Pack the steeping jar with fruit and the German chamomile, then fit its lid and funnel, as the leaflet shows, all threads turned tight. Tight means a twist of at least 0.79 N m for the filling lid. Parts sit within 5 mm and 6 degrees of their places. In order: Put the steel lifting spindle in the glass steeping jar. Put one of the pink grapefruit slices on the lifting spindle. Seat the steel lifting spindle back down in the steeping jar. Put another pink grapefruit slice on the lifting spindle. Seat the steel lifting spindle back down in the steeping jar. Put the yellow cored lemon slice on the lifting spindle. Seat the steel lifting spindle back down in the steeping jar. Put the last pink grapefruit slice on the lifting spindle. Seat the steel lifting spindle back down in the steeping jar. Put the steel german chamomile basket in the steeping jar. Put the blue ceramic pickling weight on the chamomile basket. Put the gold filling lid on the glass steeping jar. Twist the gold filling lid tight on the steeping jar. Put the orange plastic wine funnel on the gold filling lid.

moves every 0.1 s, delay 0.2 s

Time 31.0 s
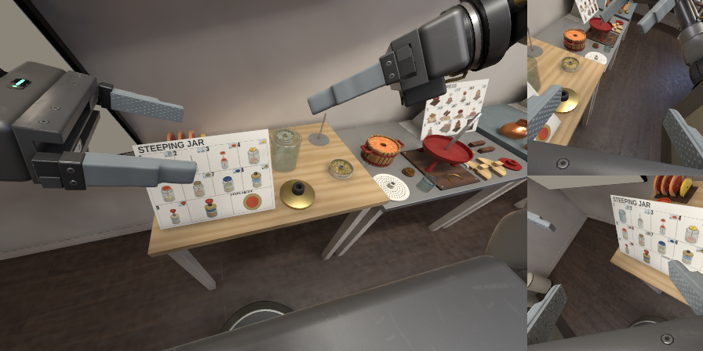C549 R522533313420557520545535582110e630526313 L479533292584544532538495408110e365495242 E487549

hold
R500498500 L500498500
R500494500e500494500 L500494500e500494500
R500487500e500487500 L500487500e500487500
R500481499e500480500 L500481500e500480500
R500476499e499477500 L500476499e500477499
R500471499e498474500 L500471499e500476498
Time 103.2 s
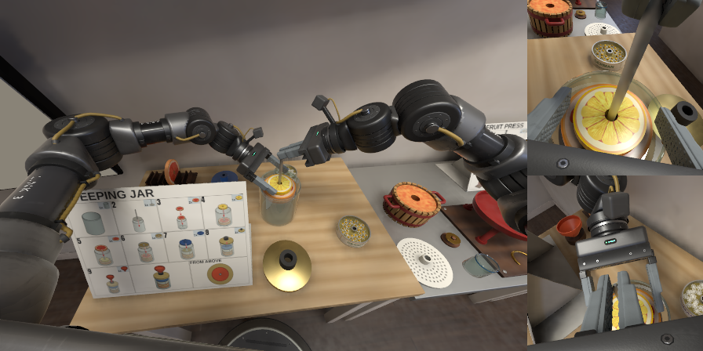C545 R512583348424556534541501591008e620562307 L513603348580549465459500409091e407557330 E505545

R501543499 L485487506
R500541499 L485486507
R500530500 L485487506
R500522499 L487488505
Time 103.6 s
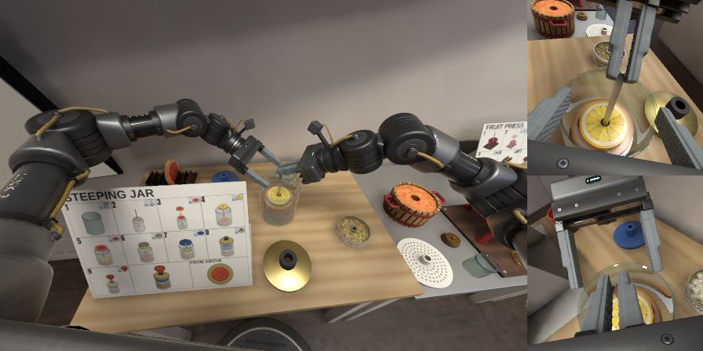C545 R512599348424556534541500591008e621573304 L507598350580549465459500409091e403553329 E505545

R500514499 L492492503
R500511499
R501506500
R501502500
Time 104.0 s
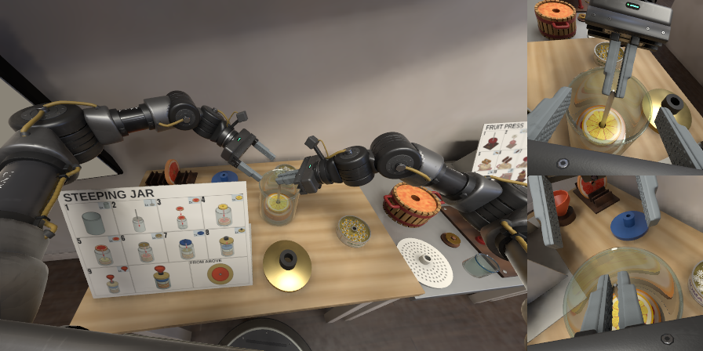C545 R512605348424556534541500591008e621579302 L504595351580549465459500409091e402551328 E505545

hold
hold
R500501499500500500516 L493502502501499504519
L486505504503497507500
L478507508506495511500
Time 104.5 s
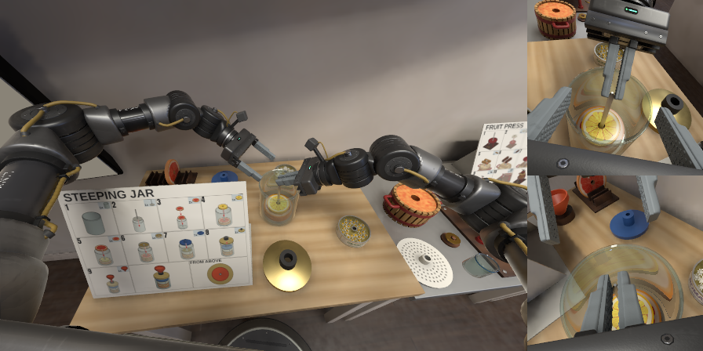C545 R512605348424556534541500591008e621579302 L504595351580549465459500409091e402551328 E505545

L473509509507493514500
L469509511507492517500
R501499499 L467510511507492518500
R508494496e508491497 L467510511508492518500
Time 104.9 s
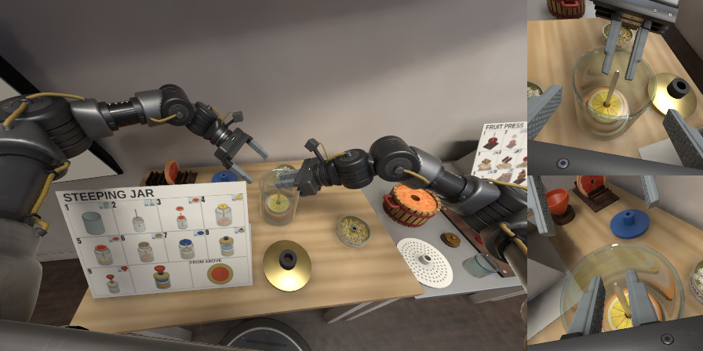C545 R512606348424556534541500591024e621580302 L495598355573563474466501406110e398543326 E505545

R518487492 L467510511508492517500
R530481487 L467510511508492517500
R537480483 L467509511508492518500
R535483484 L466509511508492518500
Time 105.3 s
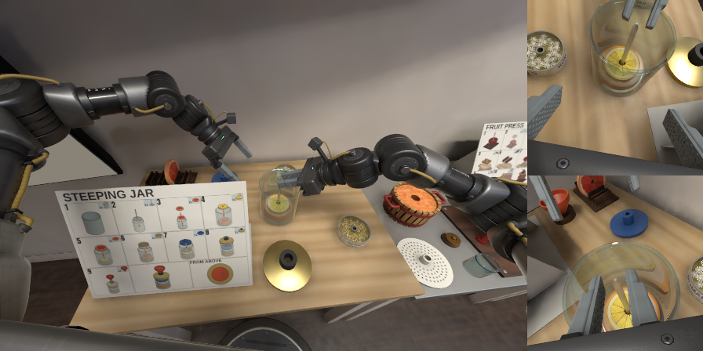C545 R517602346424556534541500591024e627575299 L482602359558580489477504403110e395535323 E505545

R527489487 L466509511508492518500
R514494494 L465509511508492517500
L465509512508492518500
R499500500 L465508511507492517500
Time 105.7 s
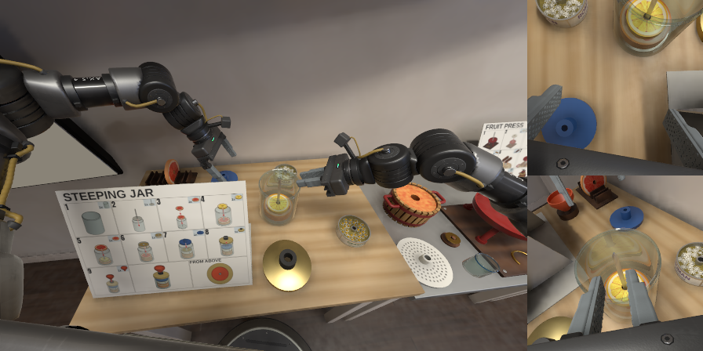C545 R529596340424556534541500591024e636571291 L467606364535593505487511401110e395530322 E505545

L465508511507492518500
L466507510508492518500
L466506510508492518500e512489502
L465507511508492517500e513491503
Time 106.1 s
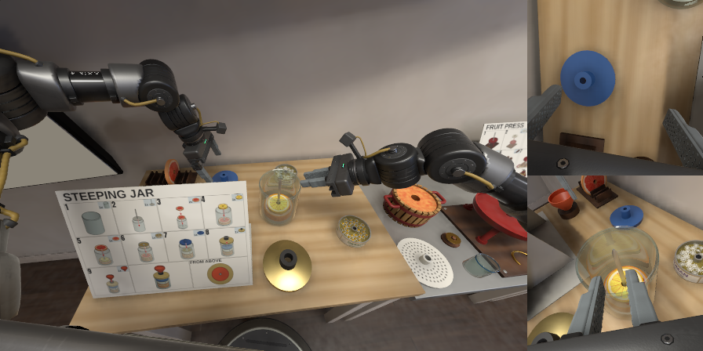C545 R529596340424556534541500591024e636571291 L455609367515598516494517402110e398526321 E505545

R500500500 L465507511508492517500
L465507510508492517500
L465506510508492518500
L465505510508492518500
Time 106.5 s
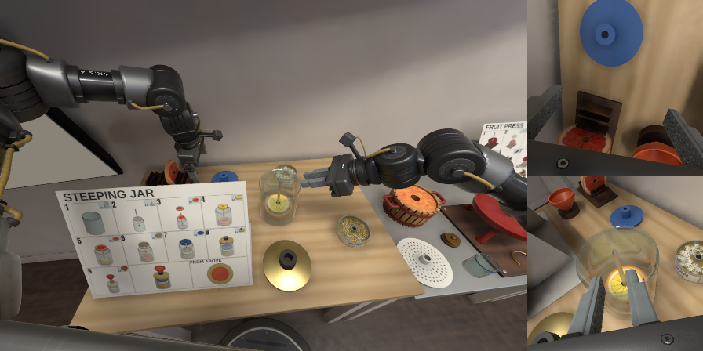C545 R529597340424556534541500591024e636571291 L442612372490596526499527404110e402523323 E505545

L466505510508492518500
L467505509507492517500e522499507
L469505508507492516500e526497507
L474503507506494513500e522499506
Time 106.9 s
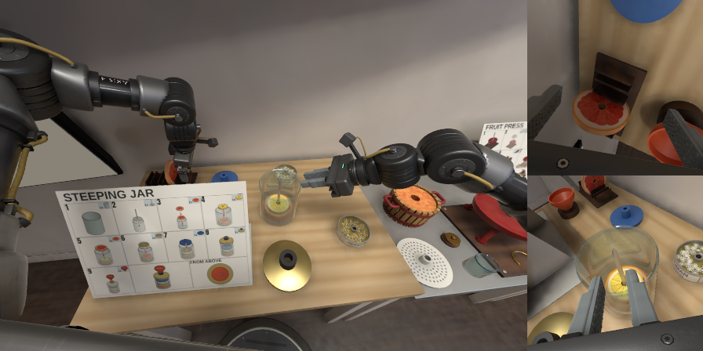C545 R529597340424556534541500591024e636571291 L427615376463586534502537407110e409524326 E505545

L481502504504496510500
L490501502502498505500
L496500501
hold
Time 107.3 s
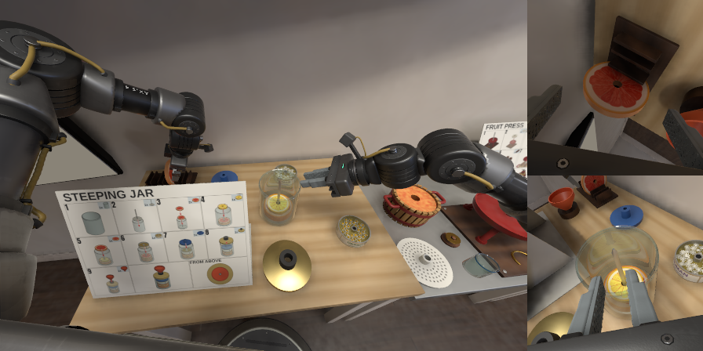C545 R529597340424556534541500591024e636571291 L418615378449578536503543410110e415524327 E505545

hold
hold
hold
hold
L501500500
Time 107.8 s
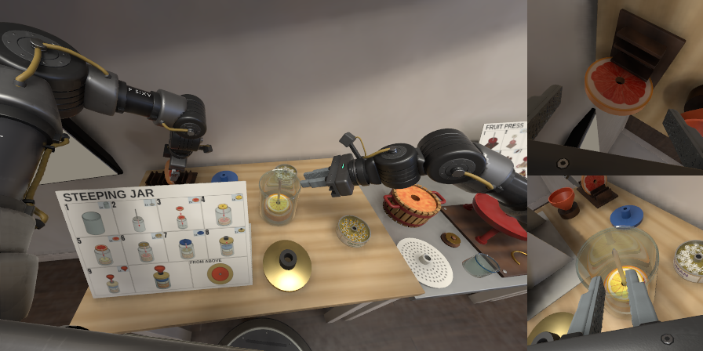C545 R529597340424556534541500591024e636571291 L418615378449578536503543410110e415524327 E505545

hold
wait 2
L496509503500499500500
L491518506
L487528509
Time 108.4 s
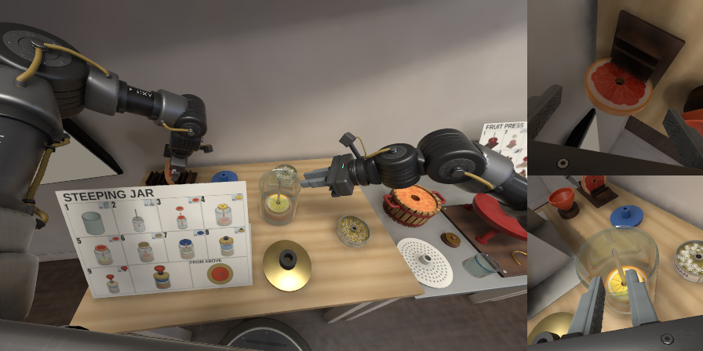C545 R529597340424556534541500591024e636571291 L418616379449578536503544410110e415525328 E505545

L485530511
L486528510
L489522508
L492516506501500500500
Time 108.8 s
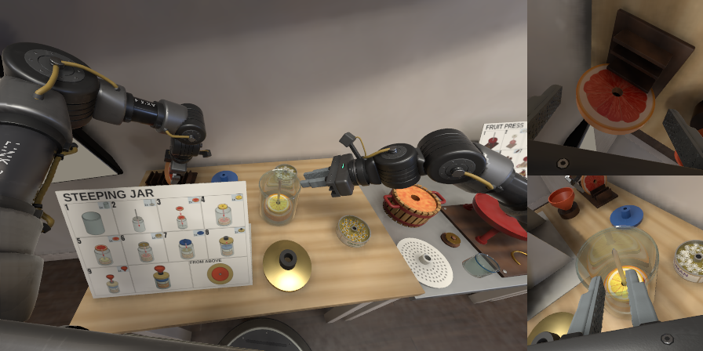C545 R529597340424556534541500591024e636571291 L414626382448578535504543410110e414533330 E505545

L494513504
L496507502
hold
hold
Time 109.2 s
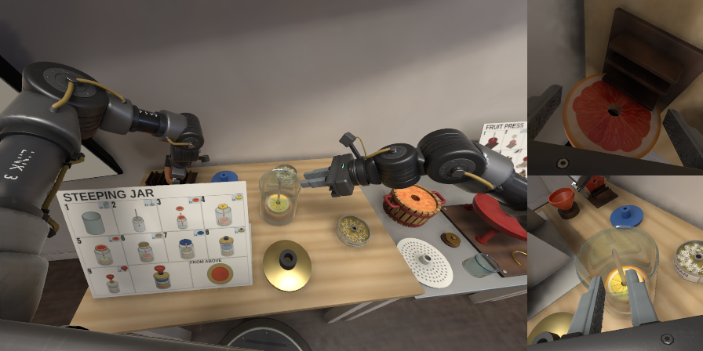C545 R529597340424556534541500591024e636571291 L410632384448578536504544410110e413538330 E505545

hold
hold
L500500500500500500495
hold
L500500500
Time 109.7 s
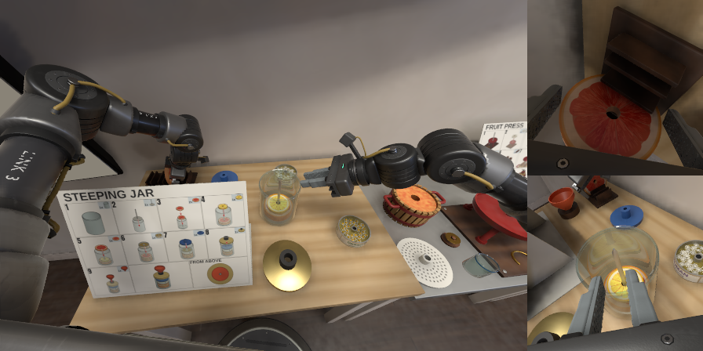C545 R529597340424556534541500591024e636571291 L410632384448578536503544410110e413537330 E505545

L500500500500500500495
hold
L500500500500500500495
hold
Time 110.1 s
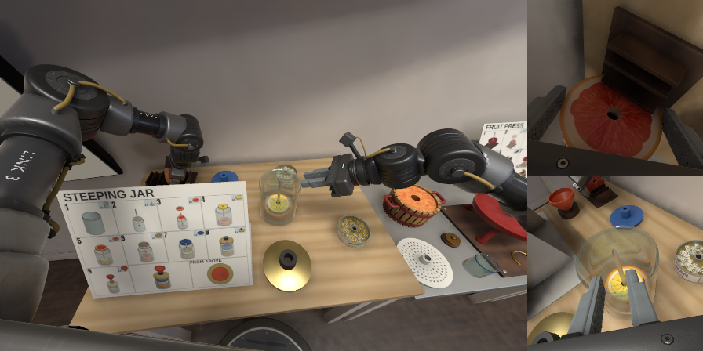C545 R529597340424556534541500591024e636571291 L410632384448578536503544410102e413538330 E505545

L500501500500500500495
hold
L500501500500500500495
hold
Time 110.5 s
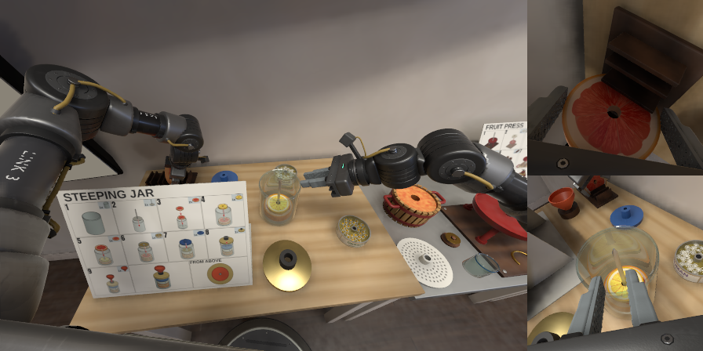C545 R529597340424556534541500591024e636571291 L410632384448577536503544410097e413537330 E505545

hold
L500490500
L500478500
L500460500
L502450499499500499500
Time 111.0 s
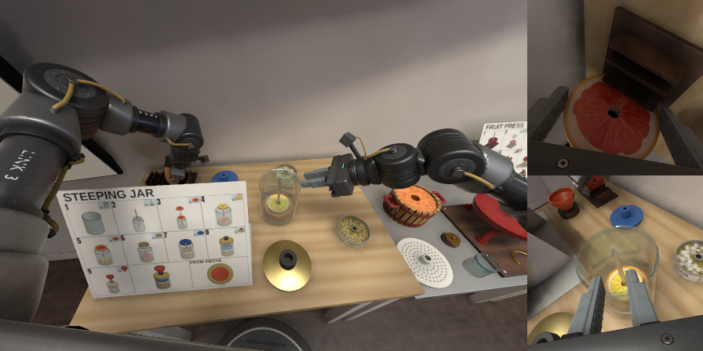C545 R529597340424556534541500591024e636571291 L411627384448578536503544410097e413535329 E505545

L508444497498501497500
L515446495497503494500
L526455491495505490500
L535465488494507486500
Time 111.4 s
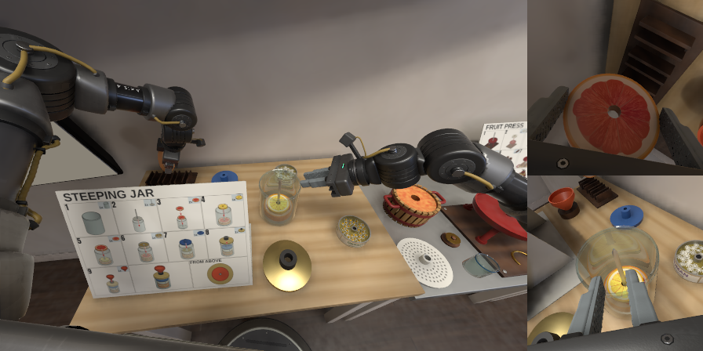C545 R529597340424556534541500591024e636571291 L414607383454581535503542409097e409521325 E505545

L542478486493508484500
L543488485492508483500
L544495485492508483500
L544498485492508482500
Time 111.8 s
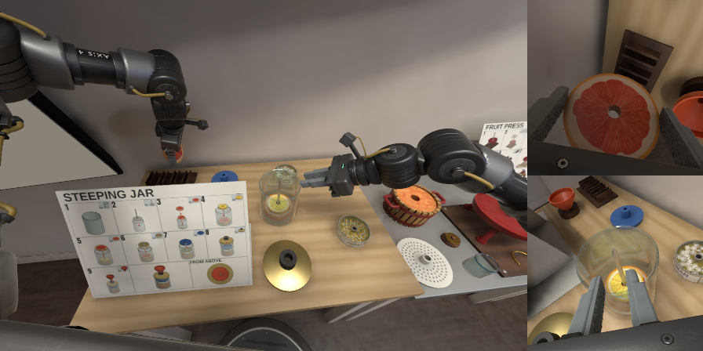C545 R529597340424556534541500591024e636571291 L430598378475592531501532405097e405514320 E505545

L544498485492508482500
L544498484492508482500
L544497484492509482500
L544497484492509482500
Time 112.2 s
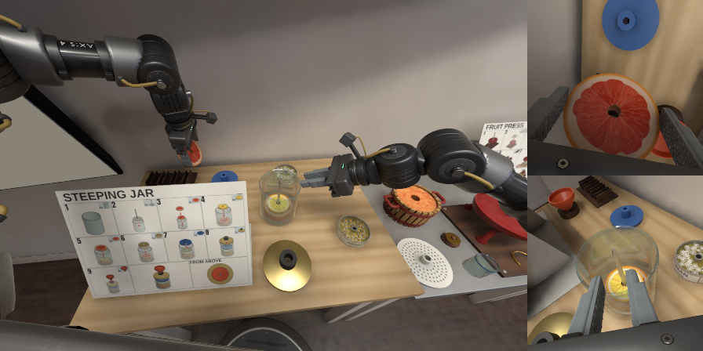C545 R529597340424556534541500591024e636571291 L445597372497597524498524403097e401515319 E505545

L544496484492508482500
L544496484492508482500
L544496483492508482500
L544496483492509482500e499513505
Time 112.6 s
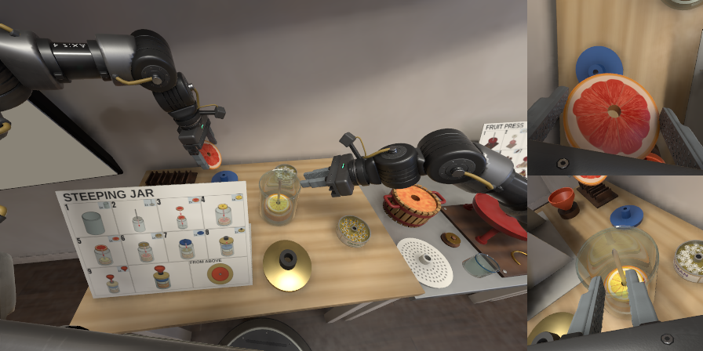C545 R529597340424556534541500591024e636571291 L462596366522597513492515401097e399519319 E505545

L544496483492509482500
L543496484492508482500
L543498484492508483500
L543499484492508482500
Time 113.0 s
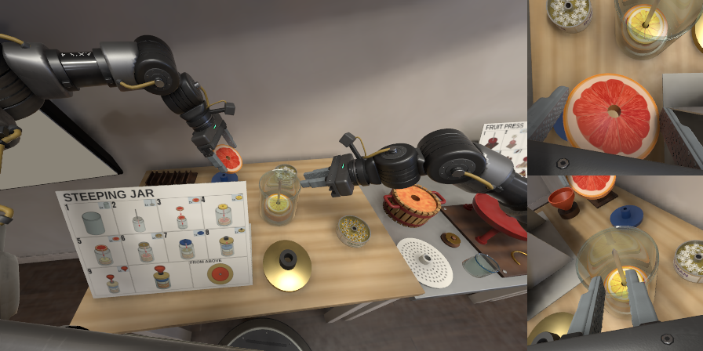C545 R529597340424556534541500591024e636571291 L480594359547588498482507402097e398524321 E505545

L543501484492509482500
L542503484492508482500
L541505485492508482500
L541506485492508482500
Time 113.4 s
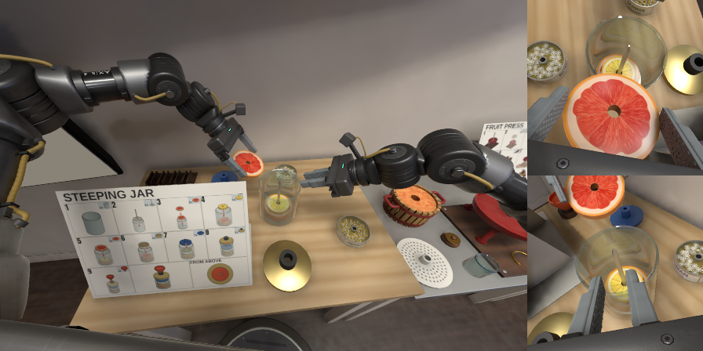C545 R529597340424556534541500591024e636571291 L495594354562577484473503404097e400534325 E505545

L539507486492508483500
L536508486493507484500
L529507489494506487500
L521506492496504490500
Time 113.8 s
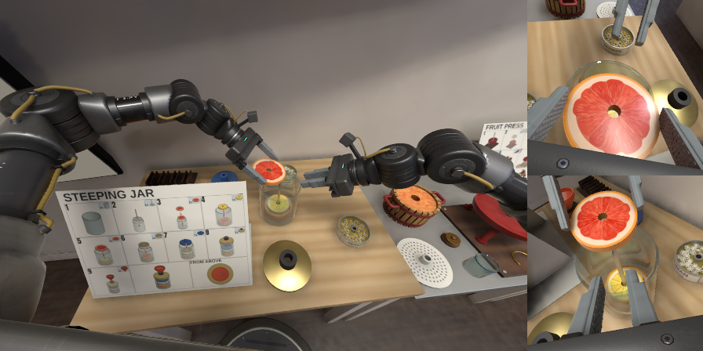C545 R529597340424556534541500591024e636571291 L511597348576557469462500408097e405547329 E505545

L511502496498502495500
hold
hold
L500500499
